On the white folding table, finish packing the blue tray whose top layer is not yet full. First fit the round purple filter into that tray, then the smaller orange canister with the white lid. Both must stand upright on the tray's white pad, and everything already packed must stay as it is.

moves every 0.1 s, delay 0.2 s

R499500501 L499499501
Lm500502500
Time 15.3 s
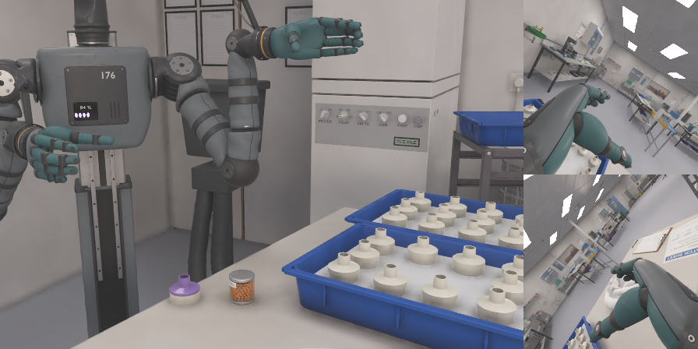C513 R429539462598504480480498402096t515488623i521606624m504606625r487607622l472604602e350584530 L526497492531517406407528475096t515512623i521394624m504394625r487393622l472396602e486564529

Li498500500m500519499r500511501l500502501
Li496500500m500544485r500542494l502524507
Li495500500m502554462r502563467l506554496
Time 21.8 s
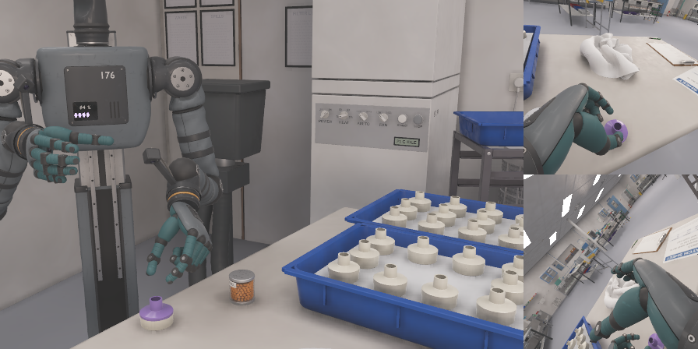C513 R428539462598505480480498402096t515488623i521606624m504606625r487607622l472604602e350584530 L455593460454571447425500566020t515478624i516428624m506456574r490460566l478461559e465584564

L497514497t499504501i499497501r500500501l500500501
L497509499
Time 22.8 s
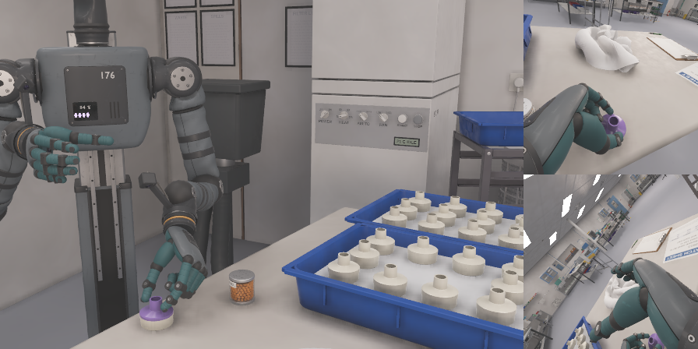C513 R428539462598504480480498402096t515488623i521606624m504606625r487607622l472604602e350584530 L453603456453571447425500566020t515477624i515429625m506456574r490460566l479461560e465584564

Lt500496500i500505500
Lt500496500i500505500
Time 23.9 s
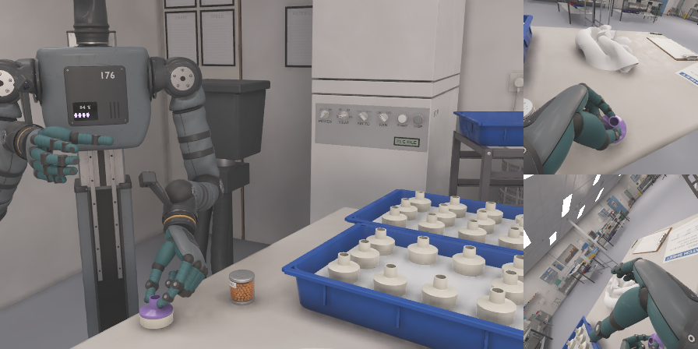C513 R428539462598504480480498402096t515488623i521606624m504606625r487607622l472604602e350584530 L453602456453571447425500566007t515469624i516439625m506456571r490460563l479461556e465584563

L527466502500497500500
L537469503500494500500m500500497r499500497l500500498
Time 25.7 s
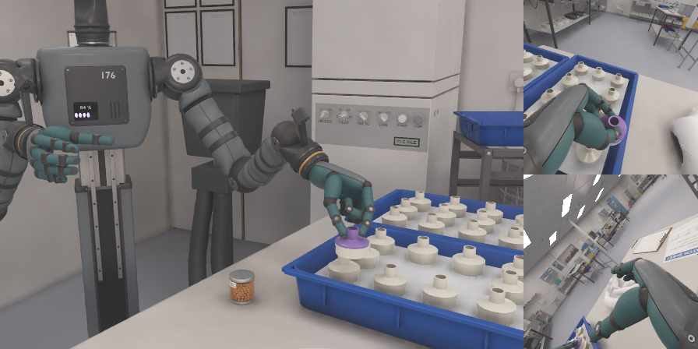C513 R429539462598505480480498402096t515488623i521606624m504606625r487607622l472604602e350584530 L538574460500571430400500500007t515469624i516438625m507455563r490457556l478459550e489572549

L549499503500487500500e512482481
L548500503500488499500e512479481
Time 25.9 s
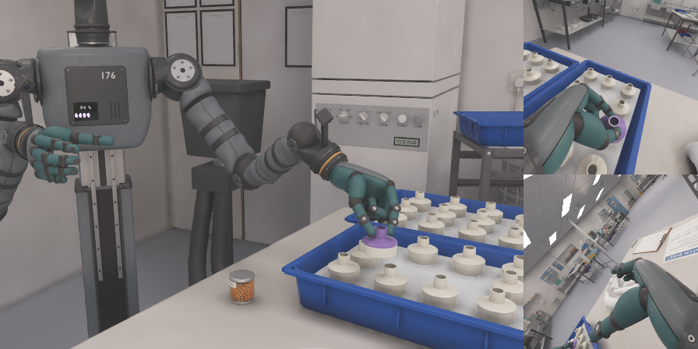C513 R429539463598505480480498402096t515488623i521606624m504606625r487607622l472604602e350584530 L546574460505571430400500492007t515469624i516438625m507455563r490457556l478459550e492569546

L544502504500491499500
L538504503500494499500
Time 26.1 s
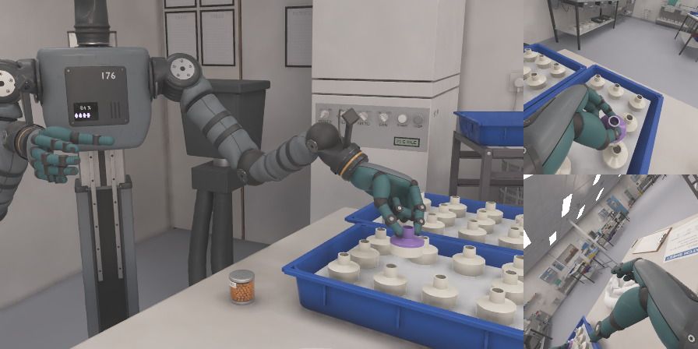C513 R429539463598505480480498402096t515488623i521606624m504606625r487607622l472604602e350584530 L560574461513571431402499480007t515469624i516438625m507455563r490457556l478459550e494565542

L527504503
L517504502
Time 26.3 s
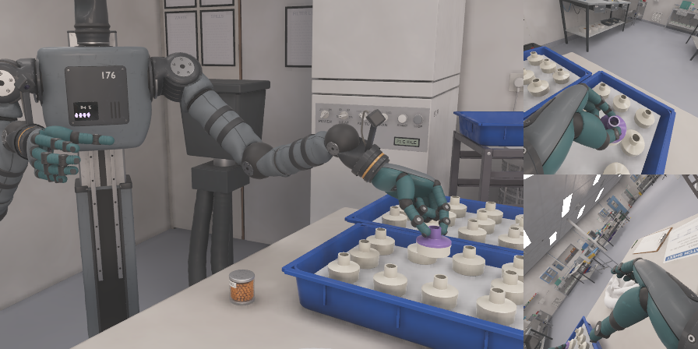C513 R429539462598505480480498402096t515488623i521606624m504606625r487607622l472604602e350584530 L571575461518571432404499473007t515469624i516438625m507455563r490457556l478459550e497560538

L507502501
hold
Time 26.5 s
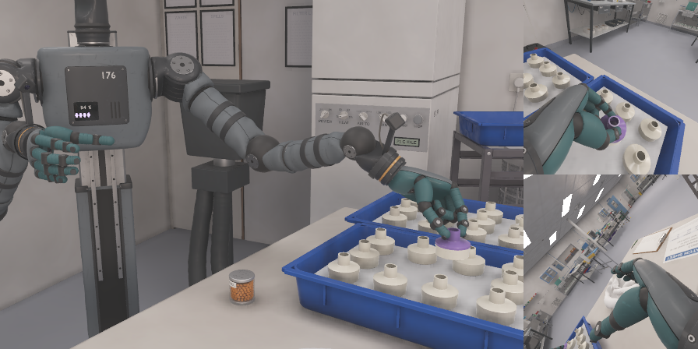C513 R429539462598505480480498402096t515488623i521606624m504606625r487607622l472604602e350584530 L578576461520571432404500471007t515469624i516438625m507455563r490457556l478459550e499557536

hold
hold
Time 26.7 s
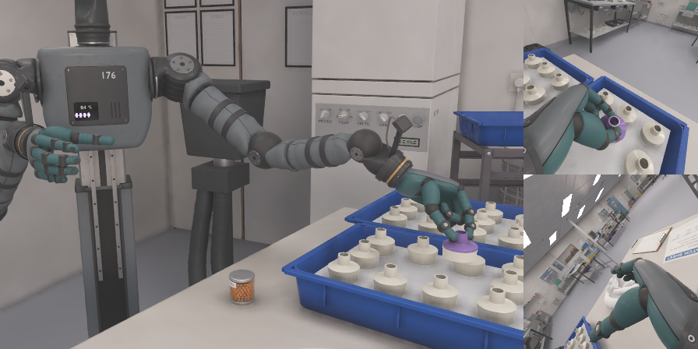C513 R429539463598505480480498402096t515488623i521606624m504606625r487607622l472604602e350584530 L580577461520571432404500471007t515469624i516438625m507455563r490457556l478459550e500555535

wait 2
L498499500
hold
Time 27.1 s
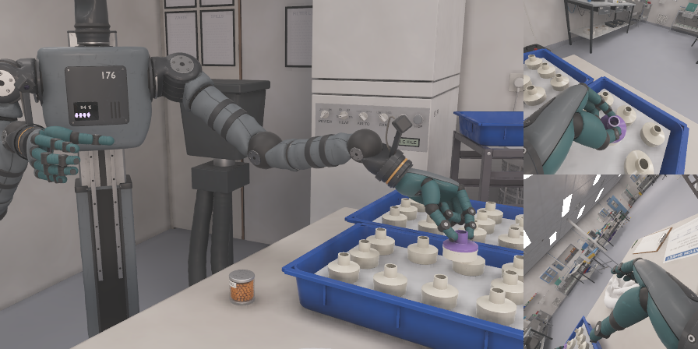C513 R429539463598505480480498402096t515488623i521606624m504606625r487607622l472604602e350584530 L580577461521571433404500471007t515469624i516438625m507455563r490457556l478459550e500555535

hold
hold
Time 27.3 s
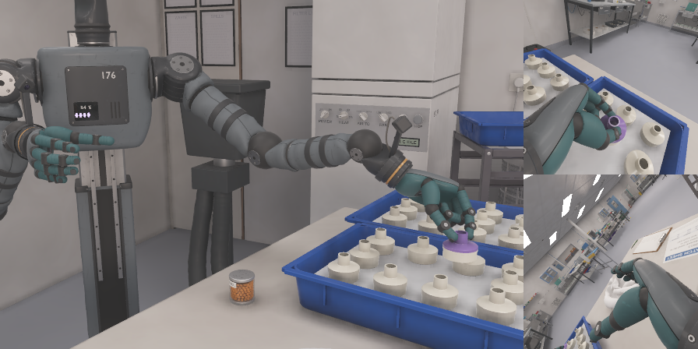C513 R429539463598505480480498402096t515488623i521606624m504606625r487607622l472604602e350584530 L580577461521571433404500471007t515469624i516438625m507455563r490457556l478459550e500555535

L498505502
L498511502
L498517501
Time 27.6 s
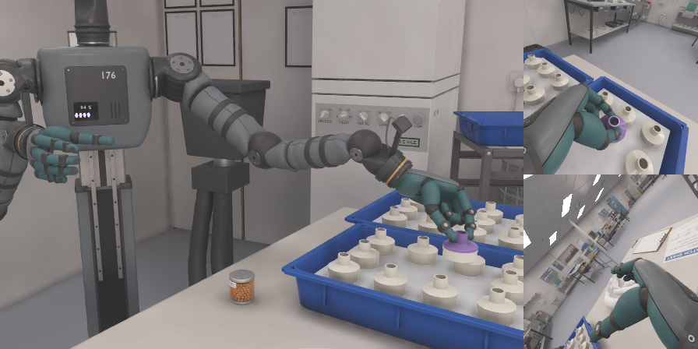C513 R429539462598505480480498402096t515488623i521606624m504606625r487607622l472604602e350584530 L580577461521571433404500471007t515469624i516438625m507455563r490457556l478459550e500555535

L498519501499500500500
L498519501
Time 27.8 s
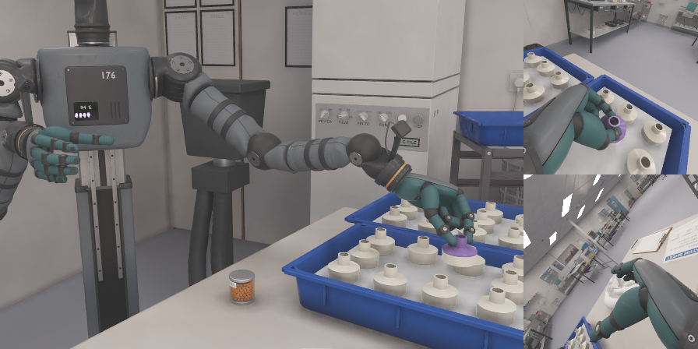C513 R429539463598505480480498402096t515488623i521606624m504606625r487607622l472604602e350584530 L580579462521571433404500471007t515469624i516438625m507455563r490457556l478459550e499556535

L498516501
L498511501
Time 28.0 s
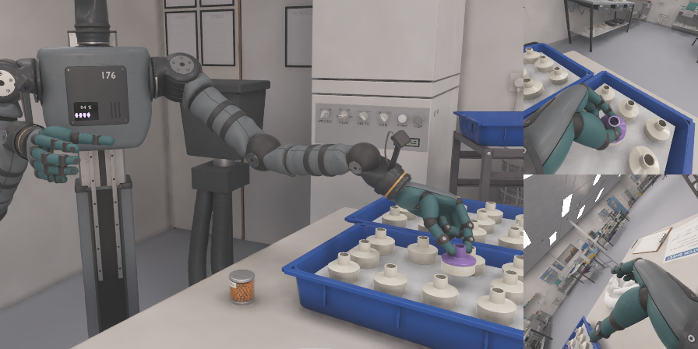C513 R429539462598505480480498402096t515488623i521606624m504606625r487607622l472604602e350584530 L580584461520571432404500471007t515469624i516438625m507455563r490457556l478459550e499557535

L498506502
L498502502
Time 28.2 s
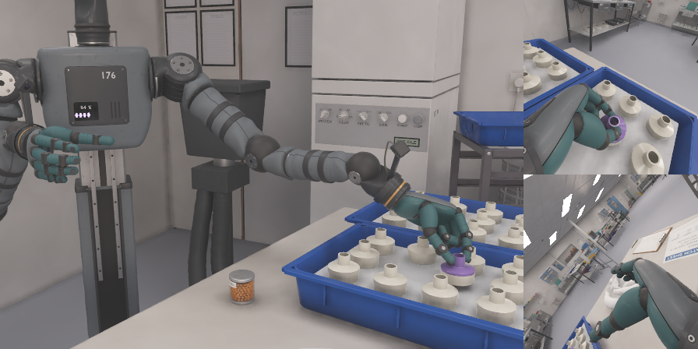C513 R429539462598505480480498402096t515488623i521606624m504606625r487607622l472604602e350584530 L580588461520570432404500471007t515469624i516438625m507455563r490457556l478459550e498557535

hold
hold
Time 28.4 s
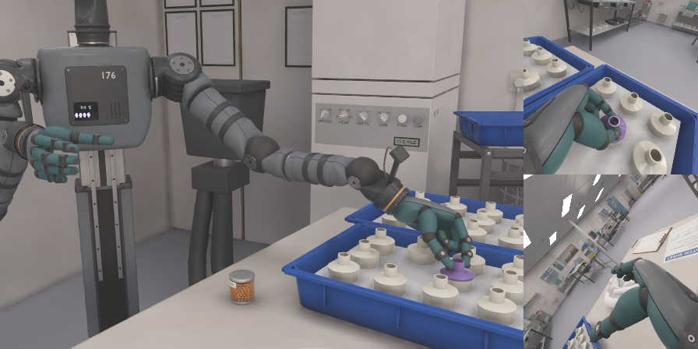C513 R429539462598505480480498402096t515488623i521606624m504606625r487607622l472604602e350584530 L580590461520570432404500471007t515469624i516438625m507455563r490457556l478459550e498557535

Lt502487497i502513496
L499499501t501496499i501505499
L499498501t500501500i500499500
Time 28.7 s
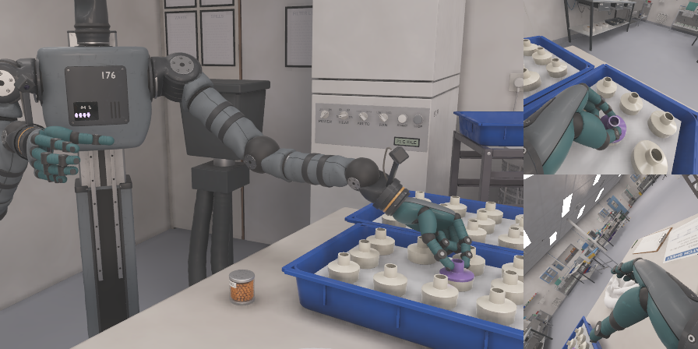C513 R429539463598505480480498402096t515488623i521606624m504606625r487607622l472604602e350584530 L580590462520570432404500471007t515469624i516438626m507455563r490457556l478459550e498558535

L499497501
L499491501t499501500i499498500
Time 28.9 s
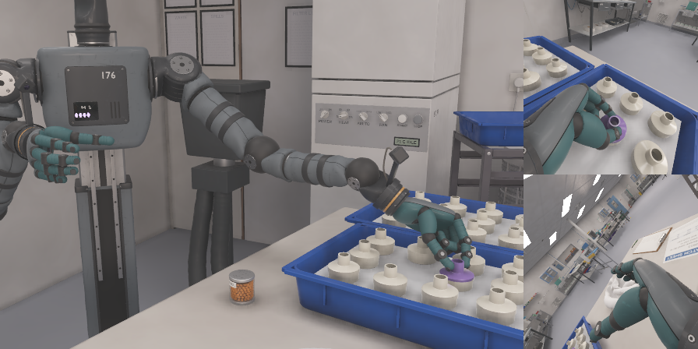C513 R429539463598505480480498402096t515488623i521606624m504606625r487607622l472604602e350584530 L580590462520570432404500471008t516469624i516438626m507455563r490457556l478459550e498557535

L497484501t500502500i500498500
L489477503t500506500i500494500m500500502r500501501l500501501
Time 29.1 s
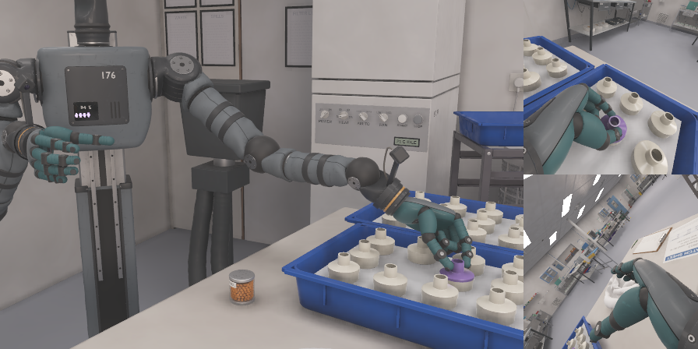C513 R429539462598505480480498402096t515488623i521606624m504606625r487607622l472604602e350584530 L580590462520571432404500471010t516471624i516437626m507455563r490457556l478459550e498557535

L478474506500501500500t500511500i500489500m500499504r500501502l500501503
L464478508500504500500t499515500i499486500m500502507r500502506l501502506
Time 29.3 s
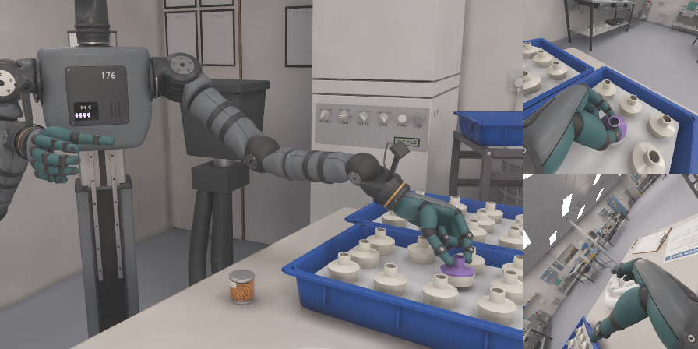C513 R429539462598505480480498402096t515488623i521606624m504606625r487607622l472604602e350584530 L579587462520571432404500471011t515471624i516435626m507455563r490457556l478459550e498558535

L453483510500507500500t499517500i499484500m500502508r500501504e490523527
L448488512500509500500t500512500i500488500r500502506e490521529
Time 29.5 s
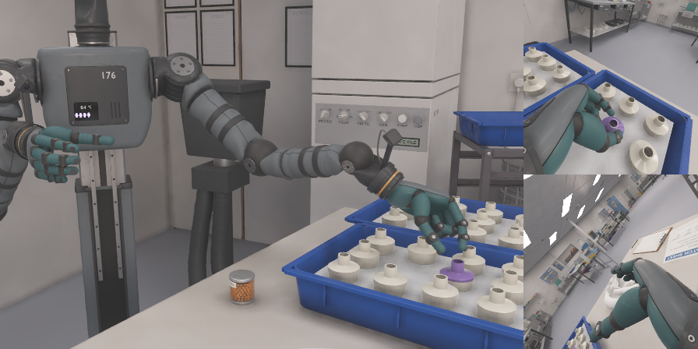C513 R429539462598505480480498402096t515488623i521606624m504606625r487607622l472604602e350584530 L577583462520571432404500471016t515474624i516432626m507455564r490457556l478459551e497561538

L448492512500510500500m500500504r500501505l500500502e488519527
L448494512500510501500r500501503l500500502e487516524
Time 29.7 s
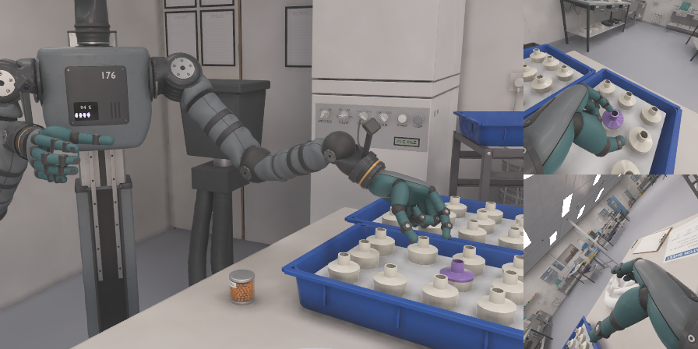C513 R429539463598504480480498402096t515488623i521606624m504606625r487607622l472604602e350584530 L568578464518571432403500474030t515484625i515422626m507456569r490459560l478461555e495566544

L447496512501511501500t500501500r500500502e487514524
L447497512501512500500l500500502e487512524
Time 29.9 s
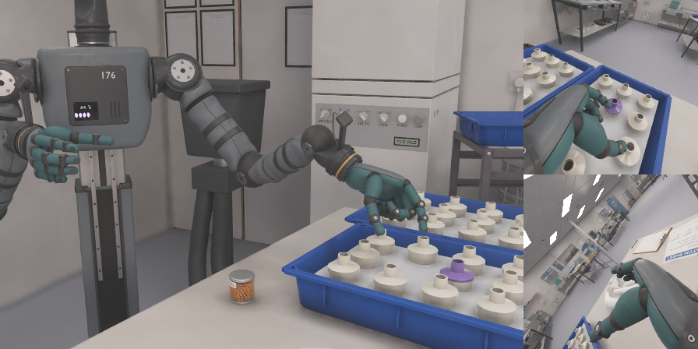C513 R429539463598505480480498402096t515488623i521606624m504606625r487607622l472604602e350584530 L557576467514571431402501481042t515492625i515414626m507457573r490460563l479461557e492570551

L447498511500512500500e486511523
L447499511500511501500e486510521
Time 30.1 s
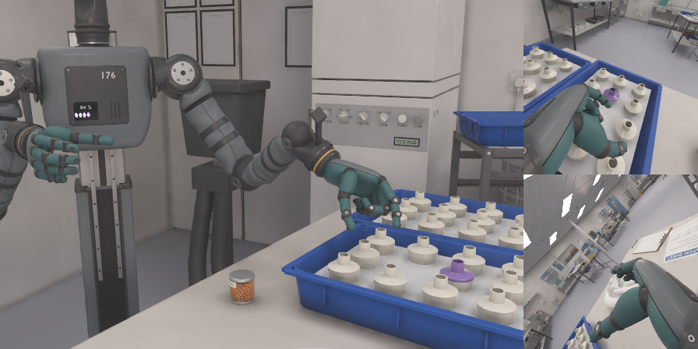C513 R429539463598505480480498402096t515488623i521606624m504606625r487607622l472604602e350584530 L545575470509571430401500488043t515493625i515413626m507457574r490460565l478461558e489574556

L447500512500511501500e486508520
L447502512500511500500e485507521
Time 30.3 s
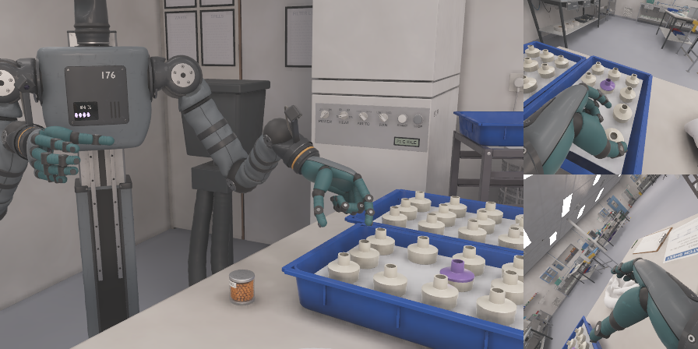C513 R429539463598505480480498402096t515488623i521606624m504606625r487607622l472604602e350584530 L534574473503571430400501497044t515494625i516413626m507456574r490460566l478461559e486576562

L448504511501511500500
L449510511501510501500
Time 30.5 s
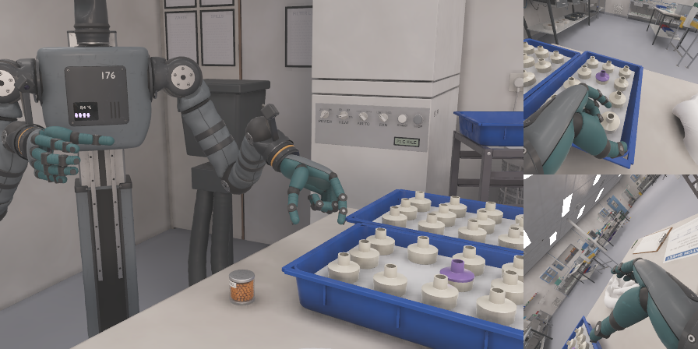C513 R429539462598505480480498402096t515488623i521606624m504606625r487607622l472604602e350584530 L519574476496571430400500507044t515494625i516413626m507456574r490460566l478461560e483578566

L452517511500509501500
L460524509500508500500
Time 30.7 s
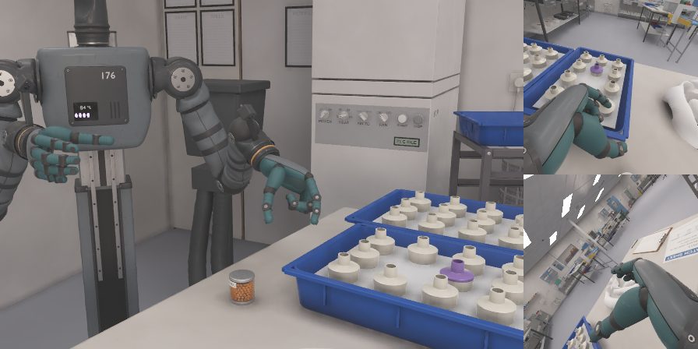C513 R429539463598505480480498402096t515488623i521606624m504606625r487607622l472604602e350584530 L508575479490572431401501515044t515494625i516413626m507456574r490460566l478461560e479580571

L470528506500506500500
L481524504
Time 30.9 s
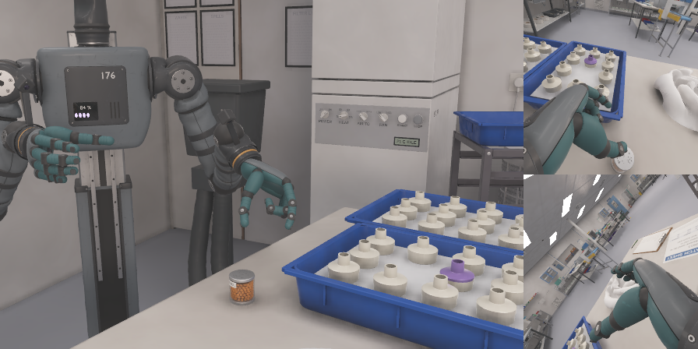C513 R429539462598505480480498402096t515488623i521606624m504606625r487607622l472604602e350584530 L497579481485572432402500521044t515494625i516413626m507456574r490460566l478461560e474581576

L490518503e491498511
L495510502
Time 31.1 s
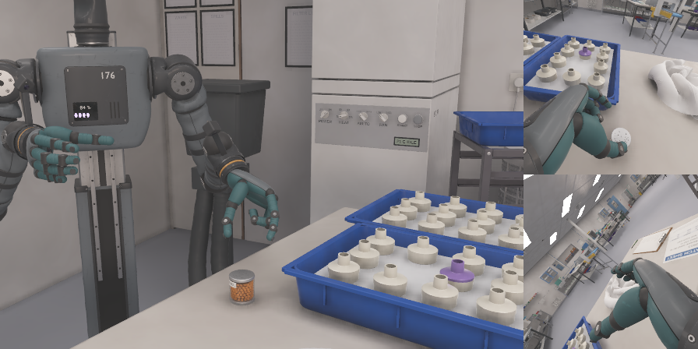C513 R428539463598504480480498402096t515488623i521606624m504606625r487607622l472604602e350584530 L490585483482572433403500526044t515494625i516413626m507456574r490460566l478461560e469581582

hold
hold
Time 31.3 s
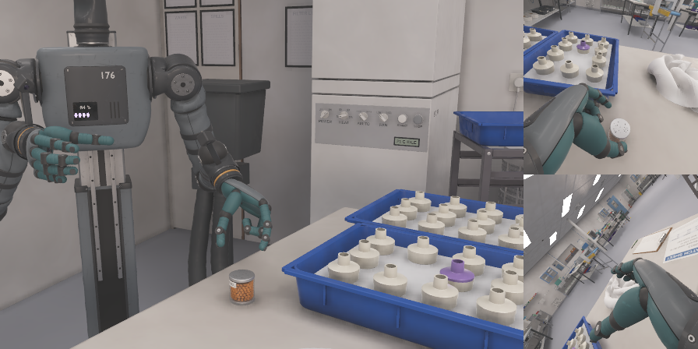C513 R428539462598504480480498402096t515488623i521606624m504606625r487607622l472604602e350584530 L488589483482572433403500526044t515494625i516413626m507456574r490460566l478461560e466581585

hold
hold
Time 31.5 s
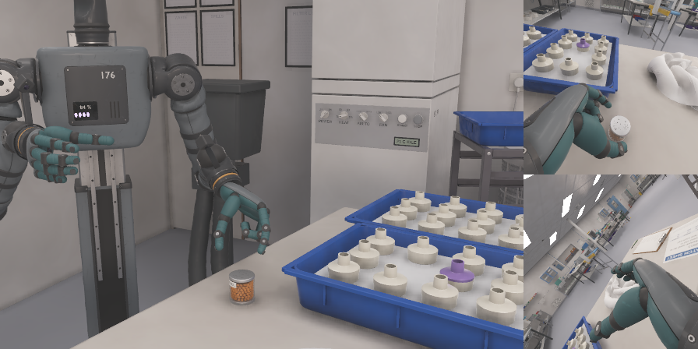C513 R429539462598504480480498402096t515488623i521606624m504606625r487607622l472604602e350584530 L488590483482572433403500526044t515494625i516413626m507456574r490460566l478461560e466581585

hold
L501499500
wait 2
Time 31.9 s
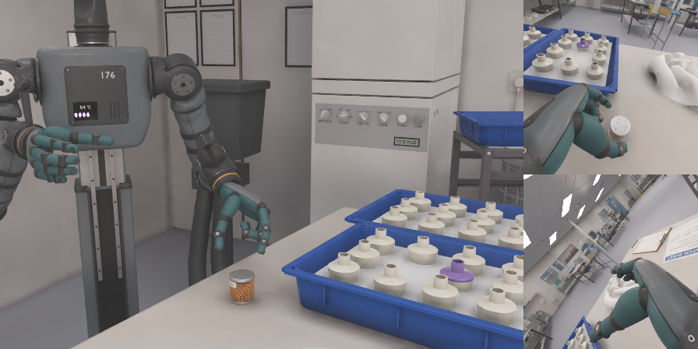C513 R428539462598505480480498402096t515488623i521606624m504606625r487607622l472604602e350584530 L488590483482572433403500526044t515494625i516413626m507456574r490460566l478461560e466581585

hold
L500504497t500497500i499503500
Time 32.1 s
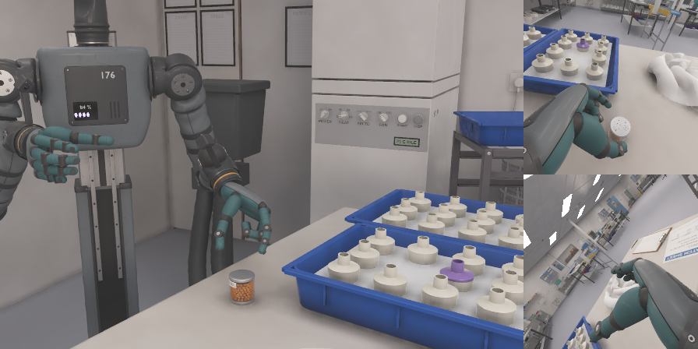C513 R429539462598505480480498402096t515488623i521606624m504606625r487607622l472604602e350584530 L488590483482572433403500526044t515494625i516413626m507456574r490460566l478461560e466581585

L501510493500501500500t500496500i500503500
L501516490t500499500i500499500
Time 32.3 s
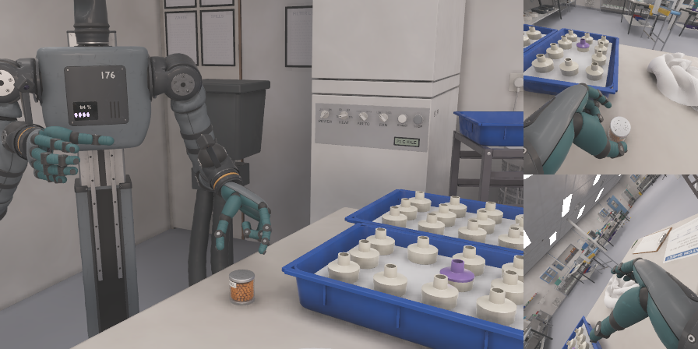C513 R428539462598505480480498402096t515488623i521606624m504606625r487607622l472604602e350584530 L488590483482572433403500526044t515494625i515413626m507456574r490460566l478461560e466581585

L500519489t500499500i500500499
L499519491t500492500i500508500m500500498r500500498l501500499
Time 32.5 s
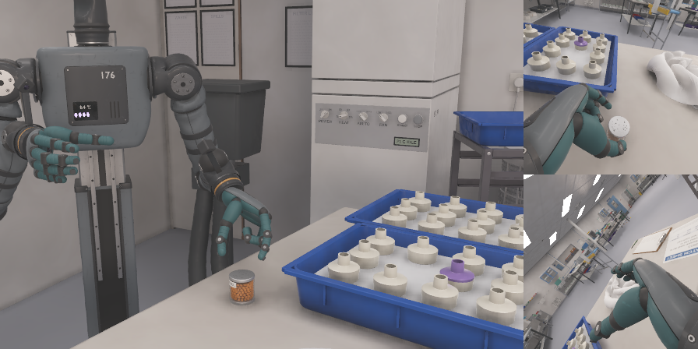C513 R428539463598505480480498402096t515488623i521606624m504606625r487607622l472604602e350584530 L488592482481572433404500527040t515492625i515415626m507456574r490460566l478461560e466581584

L499518494t501500500i500499500m499500500r500500501l501500500
R499499501 L499513497t500501500i500499500m500500501r500500501
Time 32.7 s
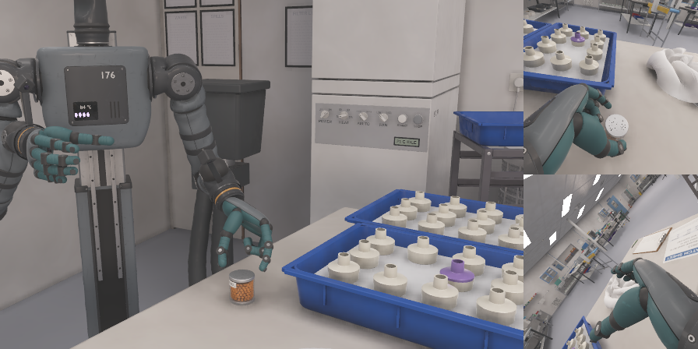C513 R429539462598505480480498402096t515488623i521606624m504606625r487607622l472604602e350584530 L489598478481572433404500527040t515491625i515415625m507456574r490460566l478461560e465582582

L499508498499500500500t500504500m500500501r500500501
L499504499
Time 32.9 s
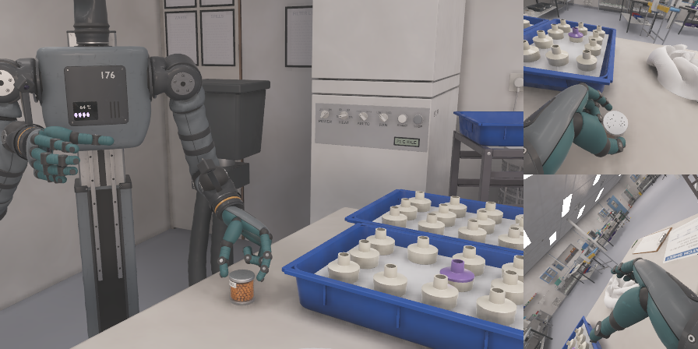C513 R428539462598505480480498402096t515488623i521606624m504606625r487607622l472604602e350584530 L489601477481572433404500527034t515487625i515419626m506456573r490460565l479461559e464582582

hold
hold
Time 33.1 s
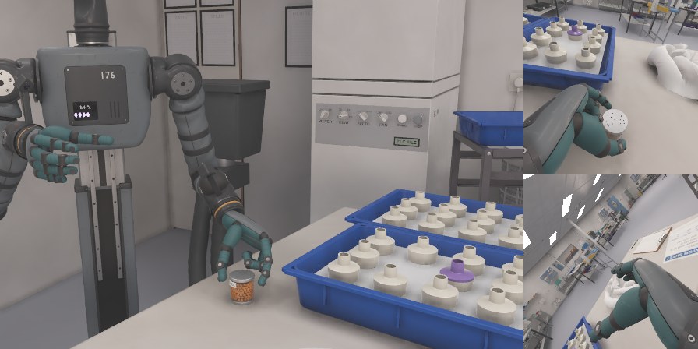C513 R428539462598505480480498402096t515488623i521606624m504606625r487607622l472604602e350584530 L488602477481571433404500527039t515490625i515416626m506456574r490460566l479461559e463583581

hold
Lt500496500i500505500
hold
Lt500496500i500505500
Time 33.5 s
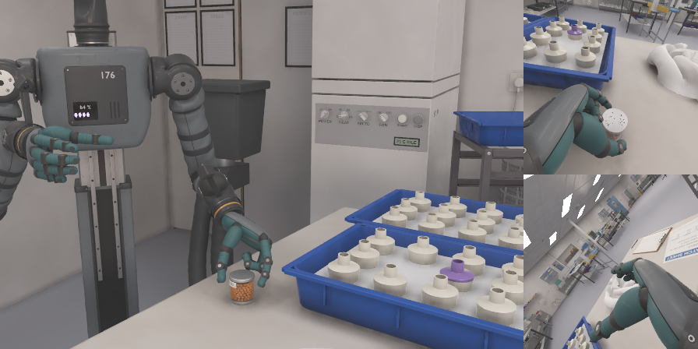C513 R428539462598504480480498402096t515488623i521606624m504606625r487607622l472604602e350584530 L488603476481571433404500527040t515491625i515416626m506456574r490460566l479461560e463583581

Lt500497500i500505500
Lt500497500i500505500
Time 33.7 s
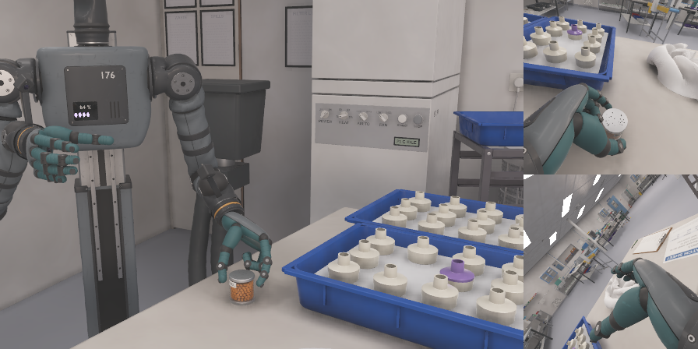C513 R428539462598505480480498402096t515488623i521606624m504606625r487607622l472604602e350584530 L488603477481571433404500527035t515488625i515420626m506456574r490460566l479461560e463583581

Lt500496500i500505500
Lt500496500i500505500
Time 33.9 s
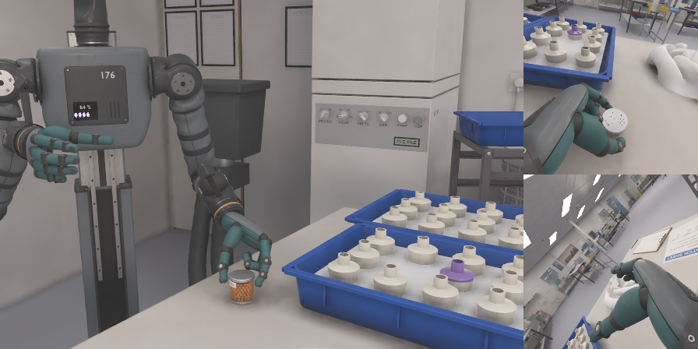C513 R428539462598505480480498402096t515488623i521606624m504606625r487607622l472604602e350584530 L488603477481571433404500527032t515487625i515422626m506456574r490460566l479461560e463583581

Lt500500499i500501500
Lt501492499i501508499m500500499r500500499l500500499
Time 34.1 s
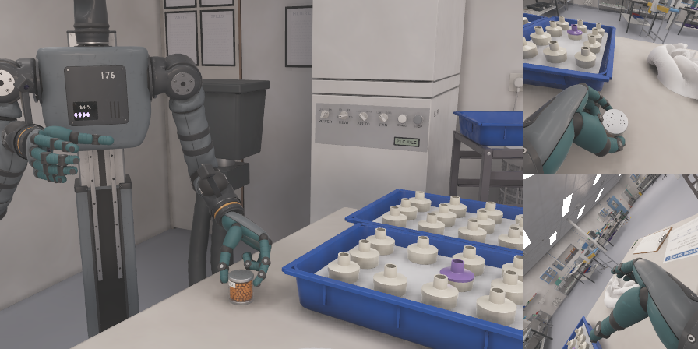C513 R428539462598505480480498402096t515488623i521606624m504606625r487607622l472604602e350584530 L488603477481571433404500527029t515485625i515425626m506456574r490460566l479461560e463583581

Lt501484497i502516496m500500497r500500497l500500497
Lt501479496i502520495
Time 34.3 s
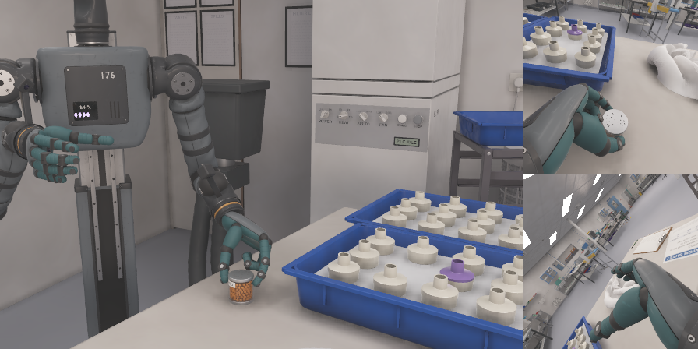C513 R428539462598505480480498402096t515488623i521606624m504606625r487607622l472604602e350584530 L488603477481571433404500527029t515485624i515425626m506456574r490460566l479461559e463583581

Lm500500497r500500497l501500497
L499496501t502479496i502520495m500500497r500500497
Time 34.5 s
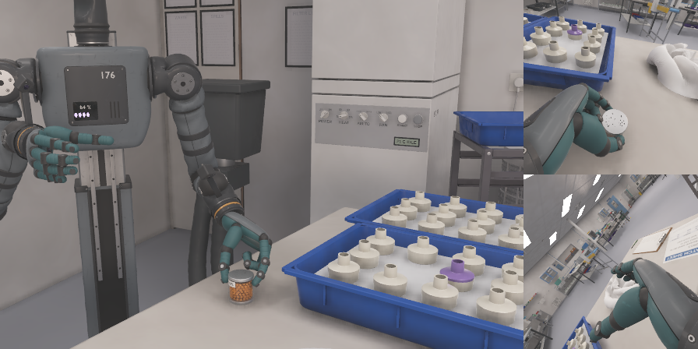C513 R428539462598505480480498402096t515488623i521606624m504606625r487607622l472604602e350584530 L488603477481571433404500527027t515484624i516427625m506456573r490460565l479461558e463583581

L499489501m500500497r500500497l501499498
L502479501m500500497r500500497l500500498
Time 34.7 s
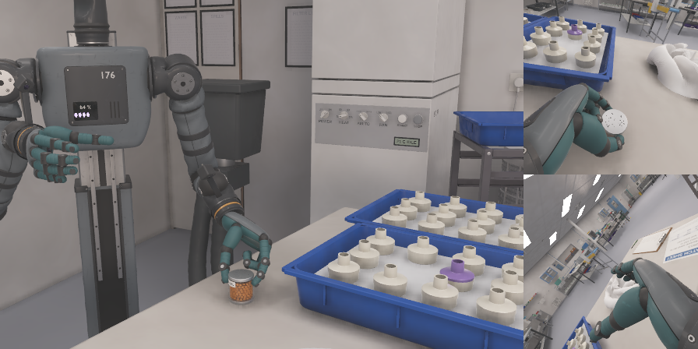C513 R428539462598505480480498402096t515488623i521606624m504606625r487607622l472604602e350584530 L488603477481571433404500527026t515483624i515427625m506456571r490460563l479461556e463583581

L505470501e515499492
L512464500500498500500m500500497r500499497l500500498e519499486
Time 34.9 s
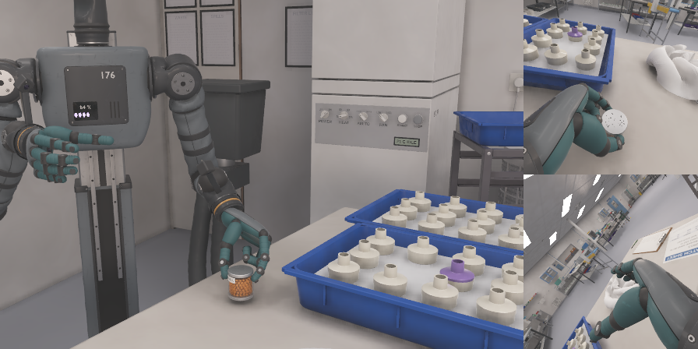C513 R428539462598505480480498402096t515488623i521606624m504606625r487607622l472604602e350584530 L488600477481571433404500527026t515483624i515427625m506456568r490460561l479460555e463583581

L522461500500495500500e520499480
L531463500500492500500m500500497l500499498e520498476
